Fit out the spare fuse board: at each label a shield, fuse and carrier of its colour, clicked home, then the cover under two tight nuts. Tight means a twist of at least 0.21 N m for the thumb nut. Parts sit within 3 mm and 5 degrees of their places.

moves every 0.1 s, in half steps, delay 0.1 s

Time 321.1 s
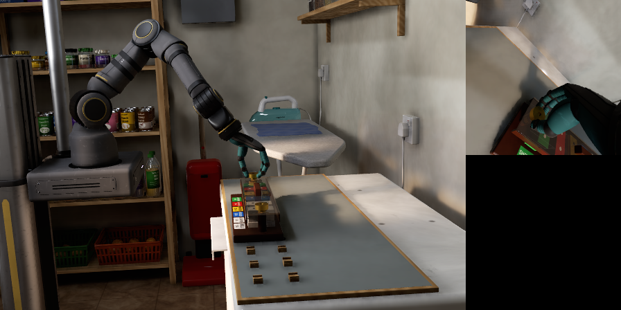C510 R508576600500600500600500492019t512523604i521556605m505554605e441486650

hold
hold
R501500504500508500500
R501500504500516500500
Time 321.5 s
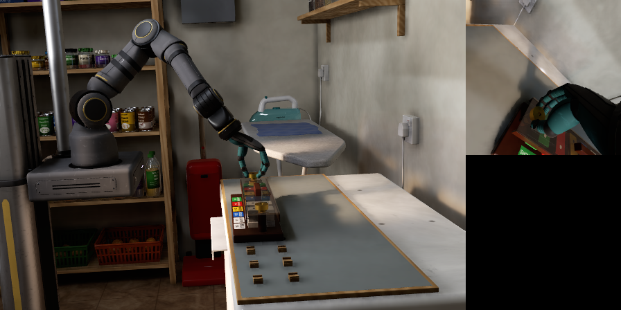C510 R508576600500600500599500490019t512523604i521556605m505554605e440486650

R501498504500524500500
R501498504500528500500
R501498504500530500500
R501498504500530500500t509529488i496482493
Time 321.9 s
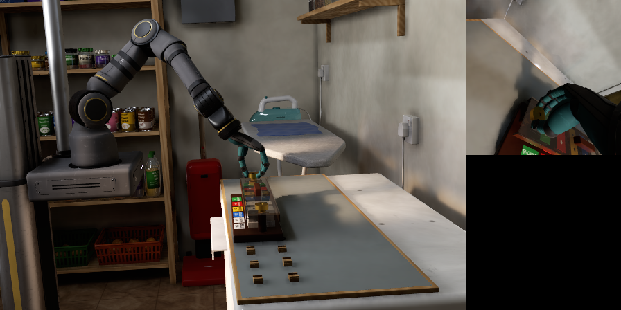C510 R508576600500600500597500477019t511523604i521556605m505554605e440486652

R501498504500528500500
R501498504500526500500
R501498504500520500500
hold
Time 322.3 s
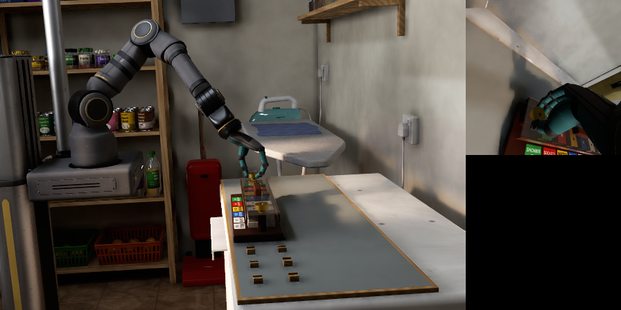C510 R508576600500600500593500463019t512523604i519556605m505554605e439486655

hold
Rt504528488i498483494
hold
hold
R500500502500508500500
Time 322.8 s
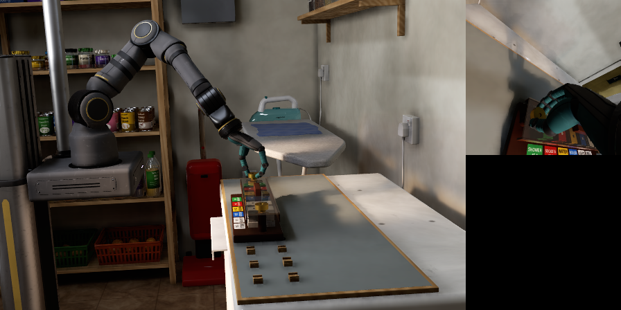C510 R508576601500600500591500459019t515524604i518556605m504555605e438486656

R500500502500514500500
R500500502500522500500t503528488i499483494
R500500500500524500500
R502500500500524500500
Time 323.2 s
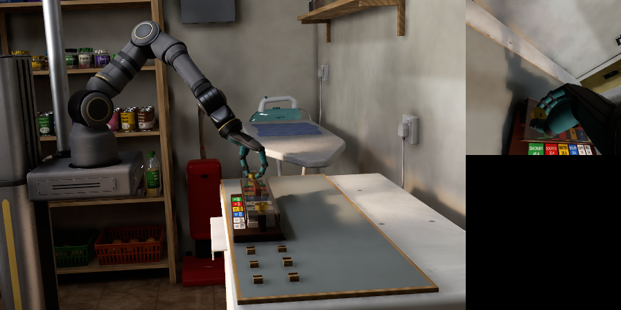C510 R508576601500600500588500453019t514524604i519556605m504555605e438487657

R502500500500522500500
R502498500500516500500
hold
hold
